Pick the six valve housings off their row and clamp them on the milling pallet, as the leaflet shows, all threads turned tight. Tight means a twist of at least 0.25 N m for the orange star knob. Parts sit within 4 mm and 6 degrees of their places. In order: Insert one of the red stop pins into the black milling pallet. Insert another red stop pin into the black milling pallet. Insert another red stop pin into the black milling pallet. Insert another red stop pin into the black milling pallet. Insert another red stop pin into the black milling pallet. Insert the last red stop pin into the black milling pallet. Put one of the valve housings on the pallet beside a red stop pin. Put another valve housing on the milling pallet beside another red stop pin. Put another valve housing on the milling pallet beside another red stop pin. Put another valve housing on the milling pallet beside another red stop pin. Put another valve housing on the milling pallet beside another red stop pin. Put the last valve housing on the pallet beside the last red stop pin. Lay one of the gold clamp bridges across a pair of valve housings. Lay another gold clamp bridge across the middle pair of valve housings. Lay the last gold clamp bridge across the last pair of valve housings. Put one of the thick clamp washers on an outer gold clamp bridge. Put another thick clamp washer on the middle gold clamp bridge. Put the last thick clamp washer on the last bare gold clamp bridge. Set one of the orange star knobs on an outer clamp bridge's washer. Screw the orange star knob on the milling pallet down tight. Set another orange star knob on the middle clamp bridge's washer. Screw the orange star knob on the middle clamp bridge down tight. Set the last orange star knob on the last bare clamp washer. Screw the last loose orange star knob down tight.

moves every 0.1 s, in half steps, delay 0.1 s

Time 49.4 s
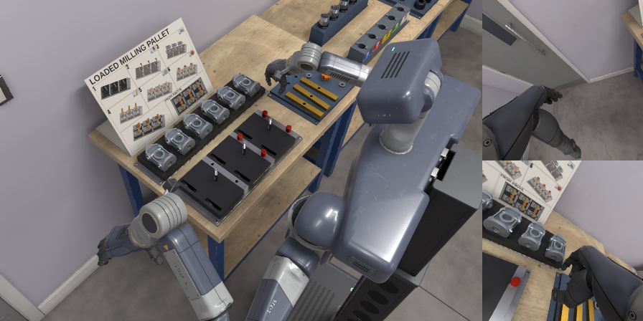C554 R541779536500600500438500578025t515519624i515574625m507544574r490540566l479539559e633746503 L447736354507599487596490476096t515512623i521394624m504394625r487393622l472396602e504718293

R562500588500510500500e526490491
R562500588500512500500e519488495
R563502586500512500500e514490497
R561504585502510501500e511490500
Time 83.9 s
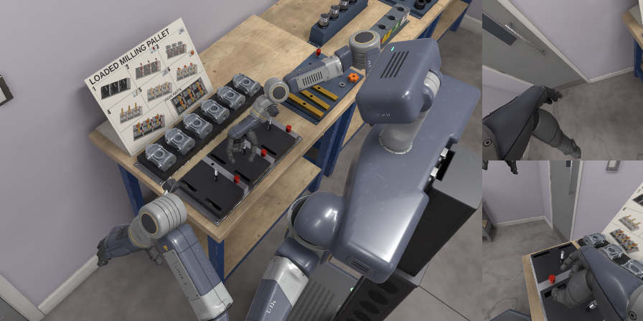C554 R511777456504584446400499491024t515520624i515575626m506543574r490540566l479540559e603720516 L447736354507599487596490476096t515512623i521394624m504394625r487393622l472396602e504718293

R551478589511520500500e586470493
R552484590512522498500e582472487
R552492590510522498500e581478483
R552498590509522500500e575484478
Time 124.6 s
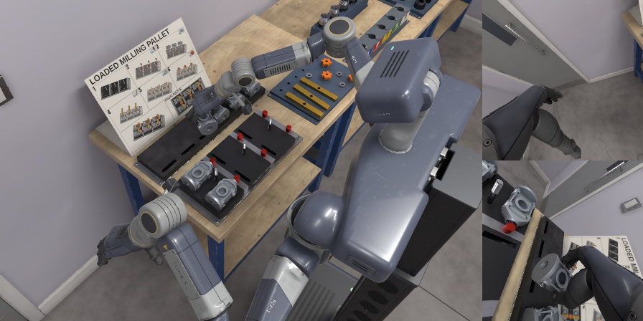C554 R478778496485594532410501456049t516514625i523578625m505578625r490542556l478542551e581707513 L447736354507599487596490476096t515512623i521394624m504394625r487393622l472396602e504718293

R522488475498538499500
R523488477499538502500
R522490479499536502500
R520492478500536500500
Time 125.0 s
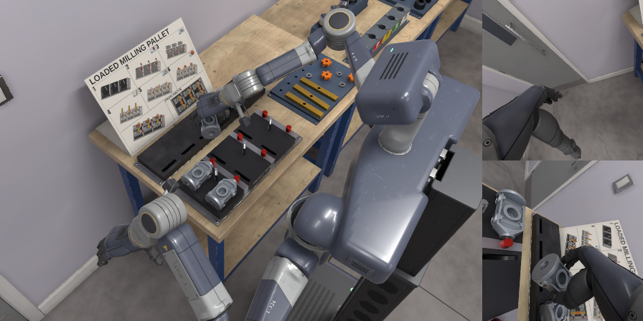C554 R483776491494594534402500482048t516514625i523578625m505578625r490542556l478542551e578698511 L447736354507599487596490476096t515512623i521394624m504394625r487393622l472396602e504718293

R520494478500538500500e474496489
R521496476500536500500e472498488
R523496477500536500500e472502488
R523498477500536500500e468504484
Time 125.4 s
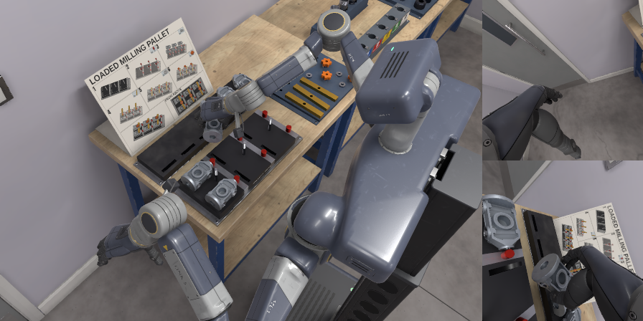C554 R488776486503594534400500510048t516514625i523578625m505578625r490542556l478542551e574698509 L447736354507599487596490476096t515512623i521394624m504394625r487393622l472396602e504718293

R522500479500536500500e465502480
R522502479500536500500t501543486m500478493r499501500
R522502479500536500500
R522504479500536500500
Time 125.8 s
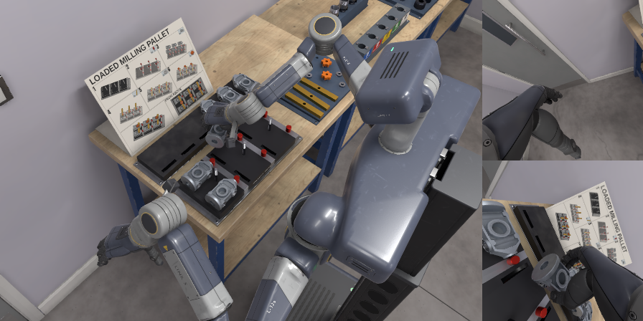C554 R492776481512594532407500536048t515514625i523578625m506578625r490542556l478542551e567699505 L447736354507599487596490476096t515512623i521394624m504394625r487393622l472396602e504718293

R522508479500536500500
R521514481500532500500e465516476
R518518484501528498500e468516478
R513526490501520498500e480520487
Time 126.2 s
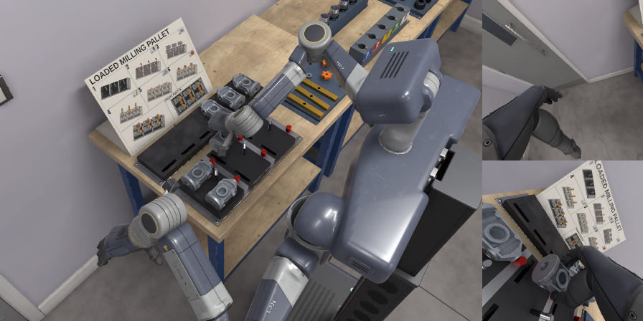C554 R497779477520594528419499559048t514514624i524578625m506578625r489543556l478542551e560702501 L447736354507599487596490476096t515512623i521394624m504394625r487393622l472396602e504718293

R509532495e488520493
R504520500500502500500
hold
hold
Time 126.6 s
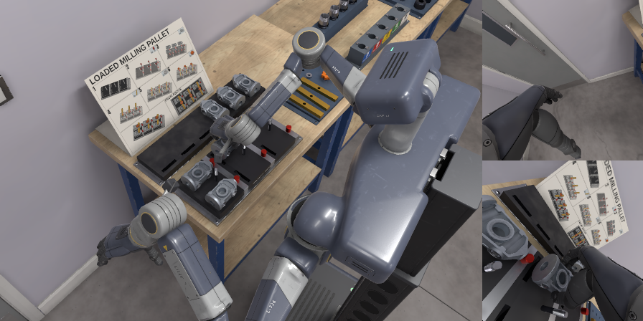C554 R498785476522594526423500564048t514514624i524578625m506578625r489543556l478542551e557706499 L447736354507599487596490476096t515512623i521394624m504394625r487393622l472396602e504718293

Rt504542486
R503498499
R502504501499504502500
R500512500499506502500
R500516500500504500500
